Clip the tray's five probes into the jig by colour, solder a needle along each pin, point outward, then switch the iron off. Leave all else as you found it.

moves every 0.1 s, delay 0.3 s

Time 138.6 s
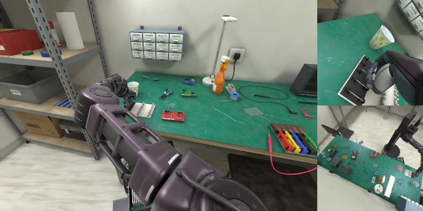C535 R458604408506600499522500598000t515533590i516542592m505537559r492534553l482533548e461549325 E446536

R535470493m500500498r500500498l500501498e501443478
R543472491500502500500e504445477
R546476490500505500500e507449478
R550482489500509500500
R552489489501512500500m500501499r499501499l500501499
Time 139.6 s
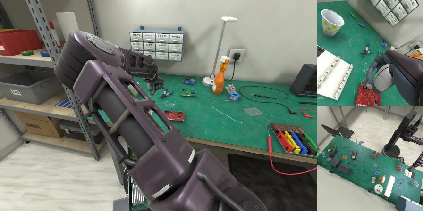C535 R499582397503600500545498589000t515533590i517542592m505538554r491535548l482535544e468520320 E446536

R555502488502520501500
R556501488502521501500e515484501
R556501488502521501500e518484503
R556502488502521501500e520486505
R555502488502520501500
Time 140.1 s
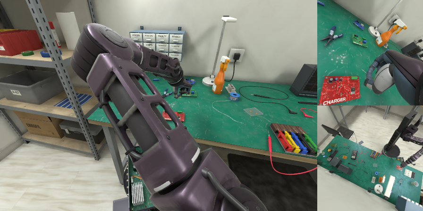C535 R527582390501600503574497568000t515533590i517542592m505538554r491535548l482535544e474518325 E446536

R555501488502520501500
R555501488502520501500
R555502488502520501500e529492510
R556502489502520501500e532493510
R556501488502520501500e535494510
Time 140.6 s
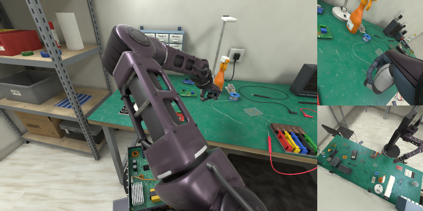C535 R556582382500600507593497537000t515533590i517542592m505538554r491535548l482535544e484521333 E446536

R555501488502520501500e536498511
R555501488502520501500e538500510
R555501488503520501500e542502509
R556502488503520501500e545503507
R555504489502519501500e548505505
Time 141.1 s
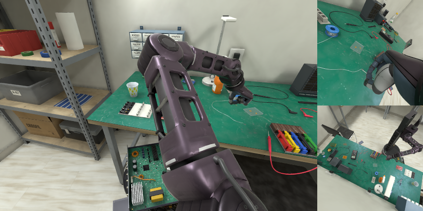C535 R584582374501599511600499502000t515533590i517542592m505538554r491535548l482535544e501526342 E446536

R553509489501516500500e549506503
R551515490501513500500
R549521490502509500500
R546527491501506500500
R542531492501503500500
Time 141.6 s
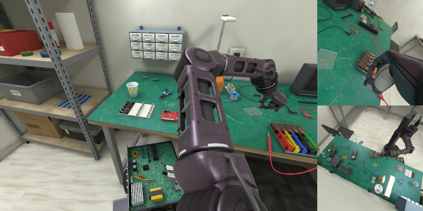C535 R609584368502599513596501473000t515533590i517542592m505538554r491535548l482535544e519533346 E446536

R538533494
R529528496
R520520498
R510511500
R503505502
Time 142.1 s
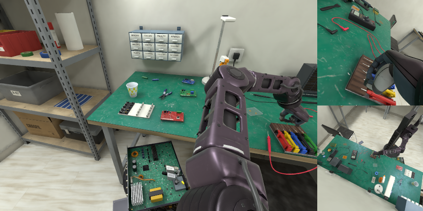C535 R632599362503599515594503466000t515533590i517542592m505538554r491535548l482535544e544545344 E446536

hold
hold
hold
R500504503499499500500
R500506503499497499500
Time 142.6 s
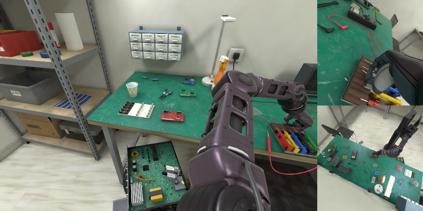C535 R635601361503599515594502466000t515533590i517542592m505538554r491535548l482535544e547547343 E446536

R500507503499496499500
R500507503499496499500
R500507503499497499500
R500507503500497499500
R500507503500498500500
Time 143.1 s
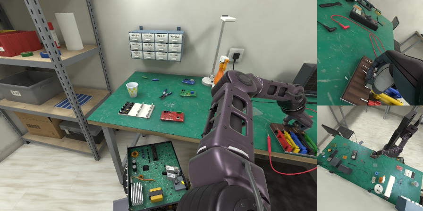C535 R635603361504599514596501471000t515533590i517542592m505538554r491535548l482535544e546547343 E446536

R500507503
R500506503
hold
hold
Rt501502499i500498499
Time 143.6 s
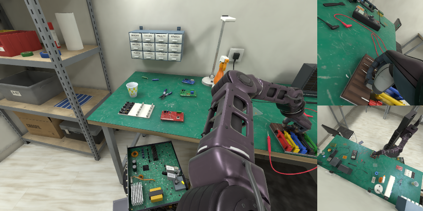C535 R635605361504599514596500473000t515533590i517542592m505538554r491535548l482535544e546547343 E446536

Rt500499500i500499500
Rt500498500i500502500
Rt500495500i500505500
Rt500491500i499511500m500499502r500500502l500500501
Rt500491500m500499504
Rt500492500i499507500m500499506r500499505l500499504
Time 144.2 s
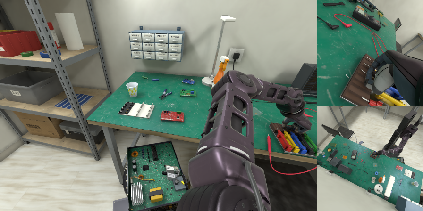C535 R635605361504599514596500473000t515532590i517542591m505538554r491535548l482535544e546547343 E446536

Rt500497500i499503500m500500505l500499503
Rt499500500i499499500m500500504r500500505l500499505
Rt500505499i500496499m500500501r500500501l501499502
Rt500505499i501495499m500500497r500500498l501500499
Rm500500497
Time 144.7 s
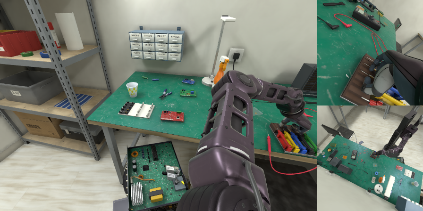C535 R635605361504599514596500473010t515522590i515553591m505536560r491534553l482534547e546547343 E446536

Rt500503500i500498499m500500497
R500501503t500500501i499504501m500500504r500500502l500500501
R500495503m500500502r500501503
R499488503m500500502e503488497
R497479504m500500502r500500502l500500501e500483497
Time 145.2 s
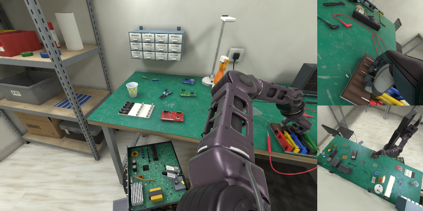C535 R635605361504599514596500473002t515528589i516548590m505536558r491534552l482533547e546547343 E446536

R492472504l500500501
R477470508l500500501
R462472512
R452475514499498499500
R448479514499496500500e457471500
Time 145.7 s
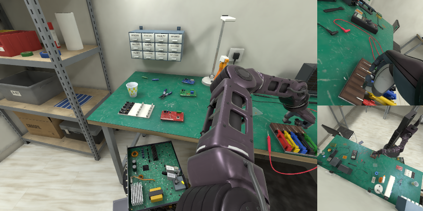C535 R632594361504599514596500473005t515527590i515552591m505536562r492534556l482533549e540541344 E446536

R447485515498492500500e457469496
R446490516498488500500e457469492
R446496516497484499500e458468488
R444500517497482499500e460466483
R443501517497481499500
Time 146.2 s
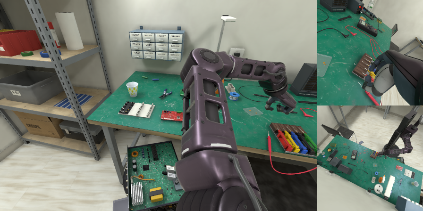C535 R608583367504599513598499481005t515527590i515552591m505536563r492534556l482533549e516531346 E446536

R443501517497480499500
R443501517497480499500
R444501517497481499500
R444500517498481499500e473469471
R443500517498481499500e476468469
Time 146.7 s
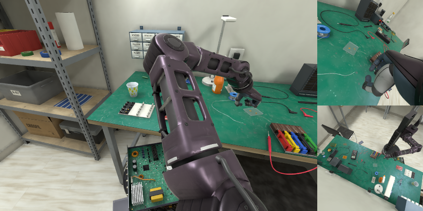C535 R579582374502599510599496514005t515527590i515552591m505536563r492534556l482533549e495523339 E446536

R442500517498480499500
R442501517497480499500
R442501517497481499500
R443501517497481499500e481480470
R443501517498481499500e485479470
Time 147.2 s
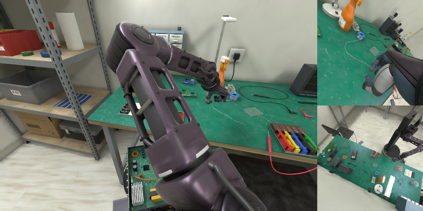C535 R550582381502600507588495547005t515527590i515552591m505536563r492534556l482533549e480518329 E446536

R443501516498480499500e486481471
R442501516498480499500e485484472
R441501517497481499500e487485474
R442501517497481499500e493482476
R442502517497481499500e499479479
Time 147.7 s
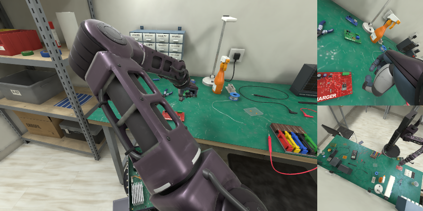C535 R525582387503600504570495571005t515527590i515552591m505536563r492534556l482533549e471517322 E446536

R442503516498481500500e503478482
R442504516498482500500e501483485
R444509516498484500500e497491488
R447516515498487499500e493499491
R450524515499491500500e489507493
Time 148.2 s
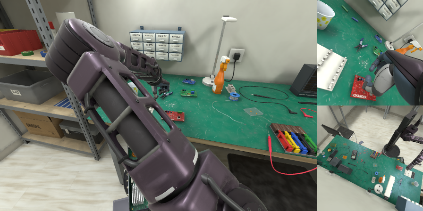C535 R493582394505600500540498592005t515527590i515552591m505536563r492534556l482533549e468516317 E446536

R452530514499494500500e486514494
R456534513e486518495
R460535512500499501500e486519495
R469529511
R478521508
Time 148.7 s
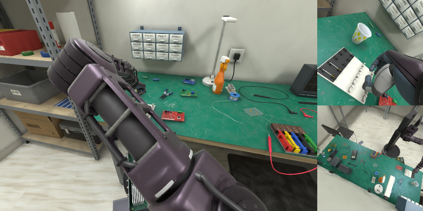C535 R467592400507600499523500597005t515527590i515552591m505536563r492534556l482533549e463529320 E446536

R488512506
hold
hold
hold
R498508504
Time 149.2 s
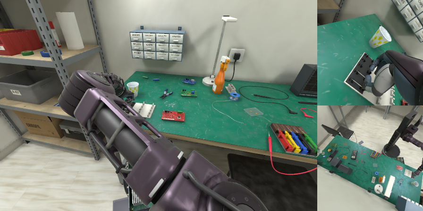C535 R456602402507600499522500597005t515527590i515552591m505536563r492534556l482533549e461539322 E446536

R499515505
R499517505499500501500
R498514504
R498509503
hold
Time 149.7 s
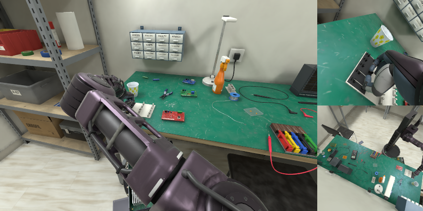C535 R456605403506600499522500597005t515527590i515552591m505536563r492534556l482533549e460540323 E446536

hold
hold
Rt500504500i501495500
hold
hold
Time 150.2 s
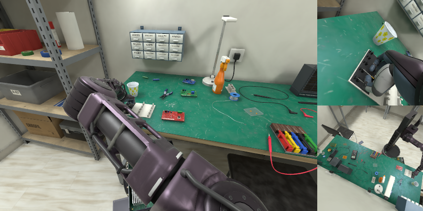C535 R457608403506600498522500597005t515527590i515552591m505536563r492534556l482533549e461542323 E446536

Rt500503500i500495500
hold
Rt499503500i500495500
Rt500503501
Rt500503500
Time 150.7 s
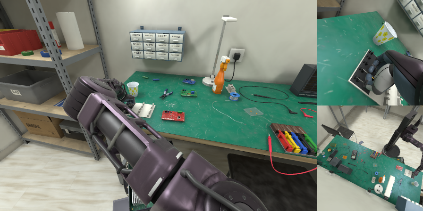C535 R457608403506600498522500597000t515531590i516546592m505536563r492534556l482533549e461542323 E446536

R498501504t500500499i500499499
R498499503t501503497i501496497m500500498r500500498l501500499
R498495503500500500500m500500497l501500498
R497491503r500500497
R498488503m500500497l500500498
